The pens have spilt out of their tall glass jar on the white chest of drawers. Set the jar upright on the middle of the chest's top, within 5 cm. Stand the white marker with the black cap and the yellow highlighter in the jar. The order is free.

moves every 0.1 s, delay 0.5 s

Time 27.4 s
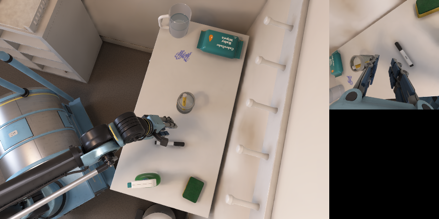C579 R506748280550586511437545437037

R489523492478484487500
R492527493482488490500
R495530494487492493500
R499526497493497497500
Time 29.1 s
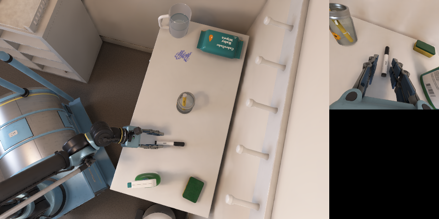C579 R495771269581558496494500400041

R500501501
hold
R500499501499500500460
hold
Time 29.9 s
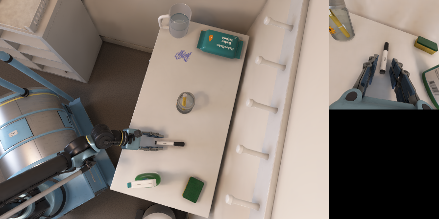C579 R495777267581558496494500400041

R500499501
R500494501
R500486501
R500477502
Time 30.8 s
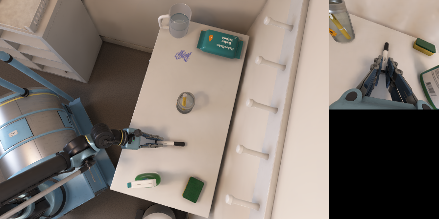C579 R495773268581558495494500400016

R501494503
hold
hold
hold
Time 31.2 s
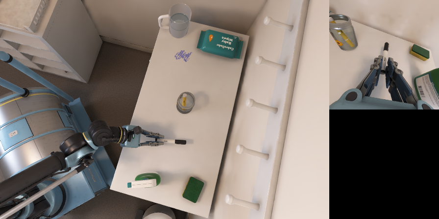C579 R496762269581558495494500400016

R500489502503501500500
R501479503508503499500
R501472505516506499500
R502472507523509499500
R503474508529511500500
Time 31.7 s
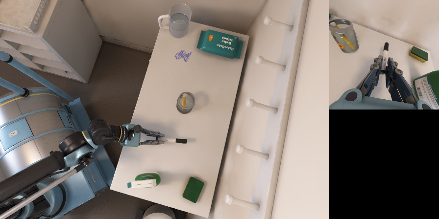C579 R496760270582558495494500400016

R504476509531513500500
R504478510532513502500
R504479511532513503500
R505480512532513505500
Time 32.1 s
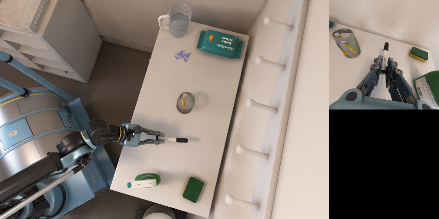C579 R497752271581558499488515402016

R505480513531513506500
R505480513531512507500
R505480513531513508500
R506481514530513510500
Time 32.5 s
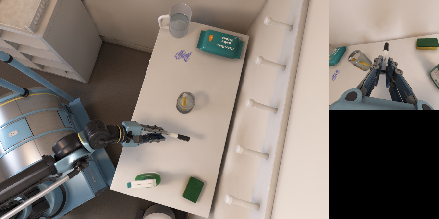C579 R499744274581558508473549417016

R506481515530513511500
R507482514529513512500
R507482514528513513500
R507484516528514515500
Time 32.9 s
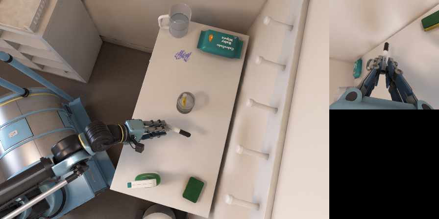C579 R501736278579559520456576452016

R506484516527514516500
R507485516526514517500
R507487515525514518500
R508488516524514519500
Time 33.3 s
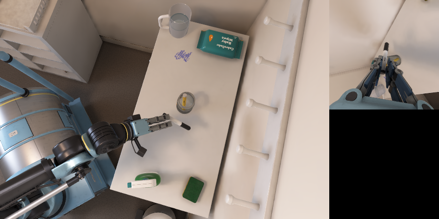C579 R504727284573560532436577501016

R508490516522514518500
R510495517518512516500
R511500517514510513500
R510507513508506508500
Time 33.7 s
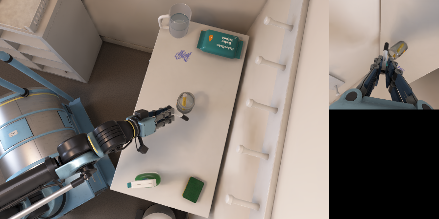C579 R507722289567562540426557536016

R506510508
R502508504
R500503502500500500500
hold
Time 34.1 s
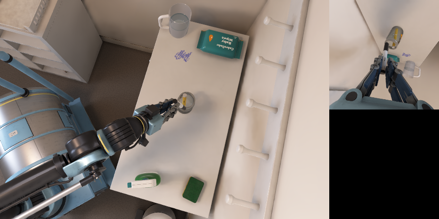C579 R510718295560565547426522563016

hold
R500507502
R502516502
R505526503
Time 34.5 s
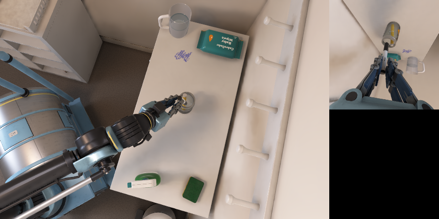C579 R514721299558566549428512569016

R507532504
R508536504
R508535504
R507531504
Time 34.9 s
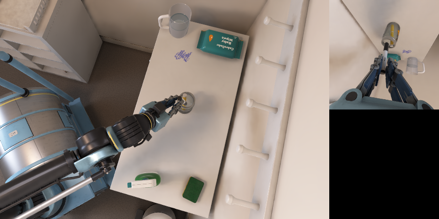C579 R514724299557565549428512569016

R506526503
R504519502
R503513502
R502509502
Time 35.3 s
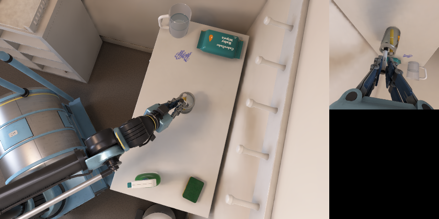C579 R517738300558565549428512569016

R501508502500500501513
hold
R500501502
hold
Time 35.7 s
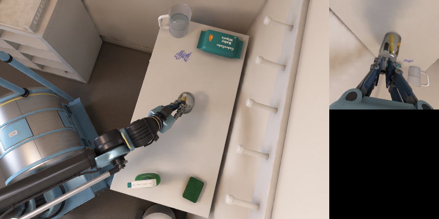C579 R519747301558565549428512569016

hold
hold
R496493498
R491485494500500499528
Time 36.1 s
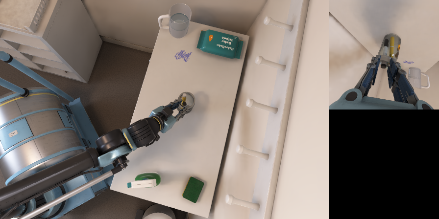C579 R520749301557566549428511569029

R484476488501500498500
R479471484502500497540
R474469479502500497540
R471472477502500497540
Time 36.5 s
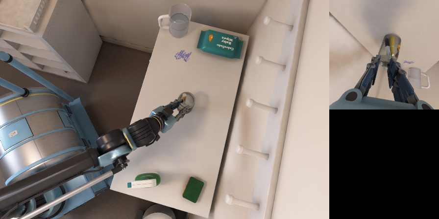C579 R520748301557566549428511569029

R472479478501500498538
R476485483
R483491488500500500500
R489495492
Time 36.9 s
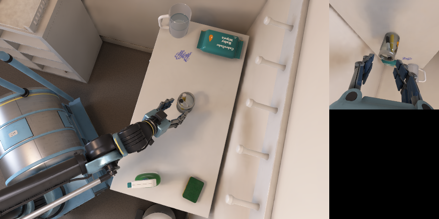C579 R512737294559563551428512569081

R495498496
hold
R499500502
R499500502
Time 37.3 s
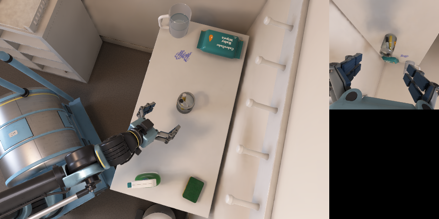C579 R503731287560562551428512569119

hold
hold
hold
hold
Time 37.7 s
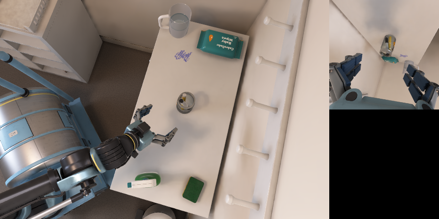C579 R501730285560561551428512569119

hold
hold
hold
hold
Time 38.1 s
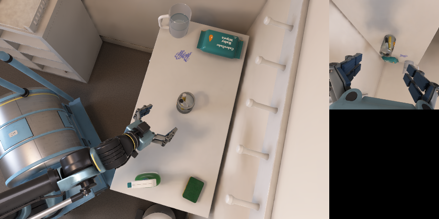C579 R501730285560562551428512569119

hold
hold
hold
hold
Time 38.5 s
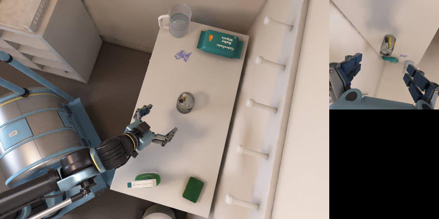C579 R501730285560562551428512569119

done
